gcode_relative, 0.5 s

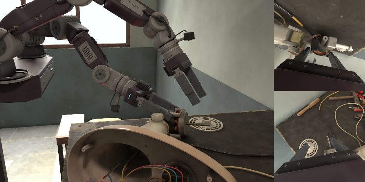R 651 -335 120, 44 -39 -80, -57 -82 8, 92. L 566 -338 73, 75 -56 -35, 55 82 -14, 77. Camera 331 -1040 374, 17 94 -30, 98 -18 0

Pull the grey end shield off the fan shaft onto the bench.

T1 G91 G1 X-28.1 Y-22.7 Z4.2 A1.3 B5.5 C0.6 S93.7
T2 G91 G1 X0.0 Y-0.1 Z0.0 A0.0 B0.0 C0.0 S67.0
